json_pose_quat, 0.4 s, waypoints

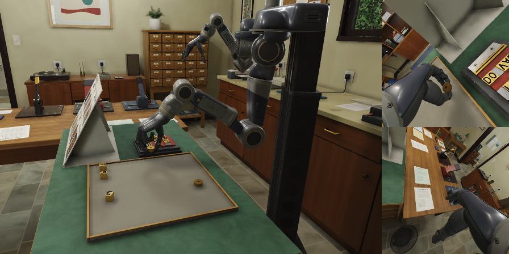R 340 -401 312, 0 0 -100, 97 -26 0, 96, tips 15 -12 123, 21 106 124, 4 106 125, -13 107 122, -28 104 102. L 468 264 64, 0 0 -100, -99 -15 0, 19, tips 15 -29 124, 23 -62 125, 6 -63 125, -10 -40 60, -21 -40 55. Base. Camera 297 1156 446, 3 -95 -32, -100 -4 2
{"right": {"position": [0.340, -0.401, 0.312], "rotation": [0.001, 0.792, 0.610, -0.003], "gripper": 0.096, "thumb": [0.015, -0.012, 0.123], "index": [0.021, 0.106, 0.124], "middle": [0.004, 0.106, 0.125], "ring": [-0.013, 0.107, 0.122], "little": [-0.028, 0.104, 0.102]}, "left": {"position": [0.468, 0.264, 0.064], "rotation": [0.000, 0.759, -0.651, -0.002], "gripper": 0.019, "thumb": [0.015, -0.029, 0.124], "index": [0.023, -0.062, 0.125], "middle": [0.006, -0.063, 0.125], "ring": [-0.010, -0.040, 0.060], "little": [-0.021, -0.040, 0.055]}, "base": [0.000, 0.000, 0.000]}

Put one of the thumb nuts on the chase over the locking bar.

{"right": {"rotation": [0.002, 0.790, 0.613, -0.002]}, "left": {"position": [0.501, 0.187, 0.080], "rotation": [0.000, 0.801, -0.599, -0.003], "gripper": 0.005, "thumb": [0.017, -0.045, 0.120], "index": [0.022, -0.054, 0.122], "middle": [0.005, -0.056, 0.122], "ring": [-0.010, -0.041, 0.057], "little": [-0.021, -0.040, 0.053]}, "base": [0.000, -0.001, -0.001]}
